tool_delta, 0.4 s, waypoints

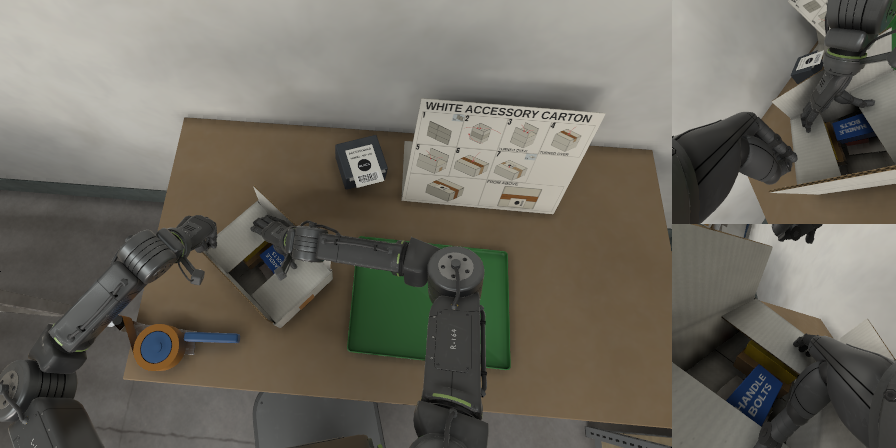R -156 971 267, -12 99 -11, -72 -1 69, 81, tips 13 -31 90, 18 110 90, 4 111 91, -10 111 88, -25 104 71. L -272 844 243, -2 100 -5, -40 -6 -92, 0, tips 10 -36 101, 19 -38 104, 2 -42 106, -10 -42 102, -23 -74 92. Base. Camera 1066, 0 95 32, 100 0 0

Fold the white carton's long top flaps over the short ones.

R500499503502499500500t499501501i500499500m500495503r500501499l500501499 L511550503500499518500t501500500i501497501m500501500r500500500l500500500 B500500501
